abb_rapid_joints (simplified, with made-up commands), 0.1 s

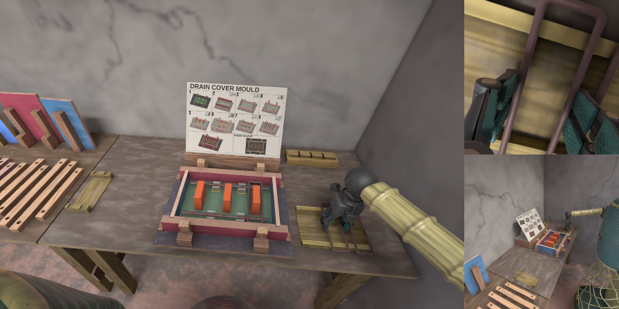R joints 116 116 53 117 -106 -84 24, 379 -692 796, 0 0 -100, -31 -95 0, 59. Torso joints 648. Base. Camera 66 -222 1492, 72 -19 -67, -23 -97 3
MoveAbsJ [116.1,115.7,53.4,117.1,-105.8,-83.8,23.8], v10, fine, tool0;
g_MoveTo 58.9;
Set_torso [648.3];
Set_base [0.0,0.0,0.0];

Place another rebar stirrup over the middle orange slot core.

MoveAbsJ [116.5,116.0,56.3,118.3,-104.7,-87.1,23.9], v150, fine, tool0;
g_MoveTo 54.1;
